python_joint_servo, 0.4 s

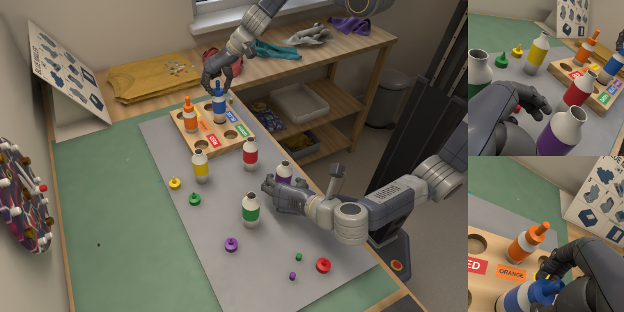R joints 80 88 -102 110 49 -59 65, 472 -367 162, 1 -1 -100, 94 -35 1, 24, tips 15 27 124, 24 65 125, 5 66 125, -10 43 56, -22 42 51. L joints -8 16 12 78 63 -84 -12, 447 -6 84, -43 -75 -50, -87 49 0, 58, tips 15 -11 124, 24 -84 125, 6 -84 126, -10 -40 66, -22 -39 60. Torso joints 630. Base. Camera 804 423 731, -31 -63 -71, -89 45 -1
right.servo_j([1.390, 1.532, -1.787, 1.925, 0.852, -1.029, 1.130])
right.gripper.move(0.024)
right.move_thumb(0.015, 0.027, 0.124)
right.move_index(0.024, 0.065, 0.125)
right.move_middle(0.005, 0.066, 0.125)
right.move_ring(-0.010, 0.043, 0.056)
right.move_little(-0.022, 0.042, 0.051)
left.servo_j([-0.147, 0.272, 0.202, 1.368, 1.095, -1.461, -0.215])
left.gripper.move(0.058)
left.move_thumb(0.015, -0.011, 0.124)
left.move_index(0.024, -0.084, 0.125)
left.move_middle(0.006, -0.084, 0.126)
left.move_ring(-0.010, -0.040, 0.066)
left.move_little(-0.022, -0.039, 0.060)
torso.move(0.630)
base.move(0.000, 0.000, 0.000)

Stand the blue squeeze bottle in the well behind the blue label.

right.servo_j([1.387, 1.484, -1.825, 1.907, 0.792, -1.012, 1.141])
right.gripper.move(0.009)
right.move_thumb(0.017, 0.051, 0.116)
right.move_index(0.021, 0.051, 0.121)
right.move_middle(0.006, 0.054, 0.120)
right.move_ring(-0.011, 0.044, 0.055)
left.servo_j([-0.209, 0.223, 0.174, 1.335, 1.107, -1.344, -0.254])
left.move_middle(0.006, -0.083, 0.126)
